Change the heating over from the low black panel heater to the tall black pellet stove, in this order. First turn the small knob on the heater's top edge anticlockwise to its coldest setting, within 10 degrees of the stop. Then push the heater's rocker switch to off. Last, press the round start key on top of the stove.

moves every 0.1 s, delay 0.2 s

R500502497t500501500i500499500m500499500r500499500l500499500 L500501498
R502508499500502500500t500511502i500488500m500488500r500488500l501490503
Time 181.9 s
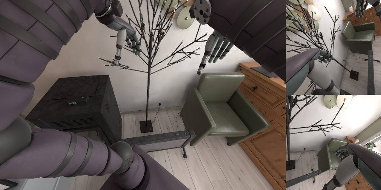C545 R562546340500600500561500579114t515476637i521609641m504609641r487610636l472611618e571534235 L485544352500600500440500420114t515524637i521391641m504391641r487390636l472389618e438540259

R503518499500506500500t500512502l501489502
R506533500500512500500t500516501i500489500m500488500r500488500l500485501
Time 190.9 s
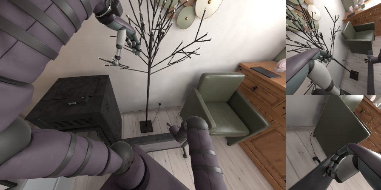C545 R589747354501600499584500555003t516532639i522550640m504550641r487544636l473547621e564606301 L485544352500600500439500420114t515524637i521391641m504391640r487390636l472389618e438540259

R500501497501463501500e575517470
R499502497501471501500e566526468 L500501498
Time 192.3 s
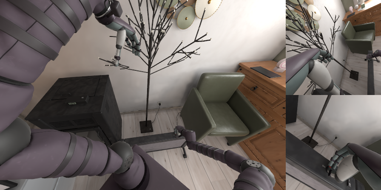C545 R588747354501600500484500599003t516533639i522551640m504551641r487544636l473547621e627636261 L484544352500600500439500420114t515524637i521391641m504391641r487390636l472389618e438540259

hold
Rt500516495i498488495m500492496
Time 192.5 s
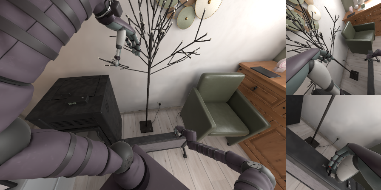C545 R588747354500600500480500598003t516533639i522551640m504550641r487544636l473547621e627637260 L484544352500600500439500420114t515524637i521391641m504391641r487390636l472389618e438540259

hold
Rt500512496i499491496m500494497
Rt500503499i500497499m501498499
Rt500499500i500501500m501501500r500501500l500501500
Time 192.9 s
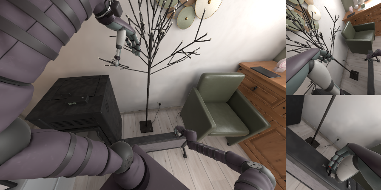C545 R588747354500600500479500598004t516533639i522551641m504550641r487544636l473547621e627637259 L484544352500600500439500420114t515524637i521391641m504391640r487390636l472389618e438540259

Rt500497500i500504500m500504500r500504500l500504500
Rt500495500i500505500m500507500r500507500l500507500
Rt500493500i500506500m500508500r500514500l500511500
Rt499496500m500504500r500509499l500510500
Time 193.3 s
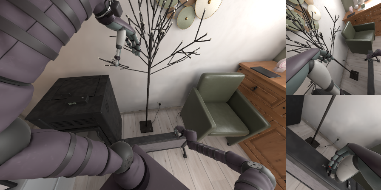C545 R588747354500600500479500598007t516531639i521553641m504552641r487545636l473549621e627637259 L484544352500600500439500420114t515524637i521391641m504391641r487390636l472389618e438540259

Ri500502500r500507500l500507500
R500499499
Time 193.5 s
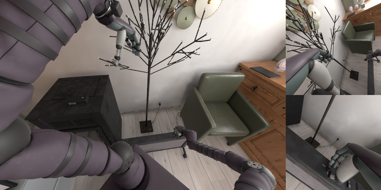C545 R588747354500600500480500598015t516527639i522557641m504558641r487552636l473555621e627637259 L484544352500600500439500420114t515524637i521391641m504391641r487390636l472389618e438540259

R500492499500499499500
R502484499500498497500e499485507
